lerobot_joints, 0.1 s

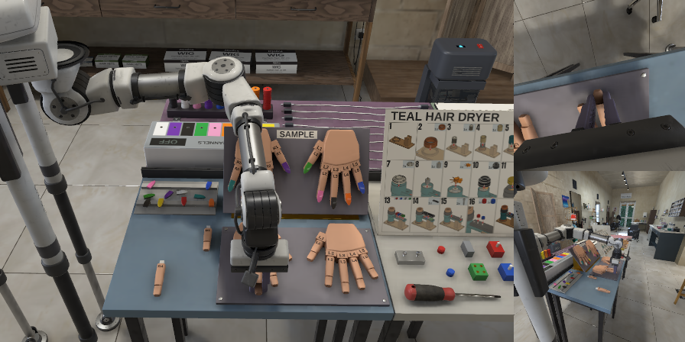R joints 11 97 101 92 -97 -79 6, 548 -455 882, 0 1 -100, -95 31 0, 15. Torso joints 654. Base. Camera 350 -989 1665, 26 73 -64, 95 -32 2
{"j1.pos": 11.1, "j2.pos": 96.9, "j3.pos": 101.0, "j4.pos": 91.9, "j5.pos": -96.6, "j6.pos": -79.3, "j7.pos": 6.1, "grip.pos": 14, "t1.pos": 653.6, "forward.pos": 0.0, "left.pos": 0.0, "turn_left.pos": 0.0}

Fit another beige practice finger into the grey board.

{"j1.pos": 10.3, "j2.pos": 97.0, "j3.pos": 100.9, "j4.pos": 92.6, "j5.pos": -96.5, "j6.pos": -79.4, "j7.pos": 6.2, "grip.pos": 0, "t1.pos": 653.6, "forward.pos": 0.0, "left.pos": -0.1, "turn_left.pos": 0.0}
